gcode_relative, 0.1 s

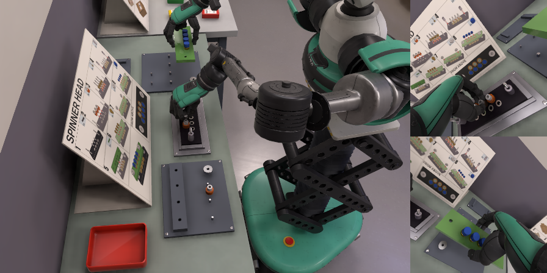R 467 -244 139, 0 0 -100, 100 1 0, 52, tips 15 13 124, 24 80 125, 6 80 125, -10 42 56, -22 42 51. L 481 1 49, 1 1 -100, -100 0 -1, 6, tips 15 -34 124, 24 -54 126, 6 -56 125, -10 -40 66, -22 -39 59. Base. Camera 522 783 808, -9 -67 -74, -99 11 2

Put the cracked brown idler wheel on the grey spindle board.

T1 G91 G1 X0.0 Y0.0 Z0.0 A0.0 B0.0 C0.0 S36.8
T2 G91 G1 X0.0 Y0.0 Z0.0 A0.0 B0.0 C0.0 S0.0
T2 M100 (thumb) 0.2 -1.6 -0.4
T2 M100 (index) -0.1 0.9 -0.7
T2 M100 (middle) 0.0 0.9 -0.4
